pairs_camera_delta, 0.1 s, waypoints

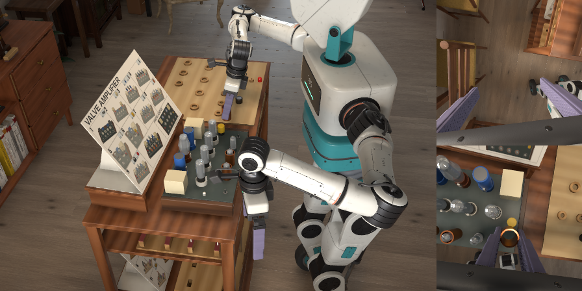R 29 -116 1782, -16 72 67, 18 -65 74, 32. L 86 215 1259, 4 76 65, -13 -64 76, 128. Base. Camera 1233, -4 -76 -65

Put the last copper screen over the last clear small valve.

R: position x=+20 y=+37 z=-60 rotation rx=-0.4 ry=-0.1 rz=-0.4 grip=-32 | L: position x=-1 y=+1 z=+1 rotation rx=+0.1 ry=+0.0 rz=+0.0 | base forward=+0 left=+0 turn_left=-0.1
